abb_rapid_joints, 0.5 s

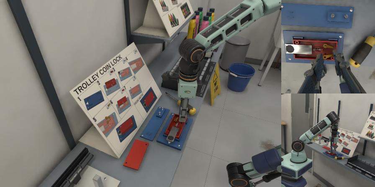R joints 59 47 64 105 131 -60 26, 499 -114 62, 1 0 -100, -3 -100 0, 28. Torso joints 305. Camera 585 472 615, 11 -78 -61, -99 -12 -3
MoveAbsJ [58.9,47.3,63.7,104.8,130.5,-60.4,26.5], vmax, fine, tool0;
g_MoveTo 27.6;
Set_torso [305.4];

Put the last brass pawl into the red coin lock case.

MoveAbsJ [58.6,47.6,63.3,104.8,130.3,-60.3,26.6], vmax, fine, tool0;
g_MoveTo 0.4;
